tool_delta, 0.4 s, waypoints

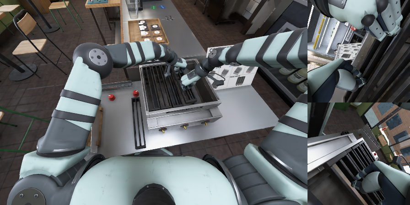R 173 446 337, 11 99 12, -98 13 -17, 0, tips 12 32 104, 14 44 105, 5 38 53, -9 36 46. L 152 450 463, 8 97 22, -98 12 -18, 0, tips 14 -31 104, 14 -44 105, 6 -38 53, -8 -36 47. Base. Head 0 60. Camera 1387, 0 87 49, 100 0 0

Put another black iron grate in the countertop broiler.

R503501509502498501500t508538476i508467475m500500500r500500500 L499498506503497501501t504464478i508533475m500500500r500500500 B500500500
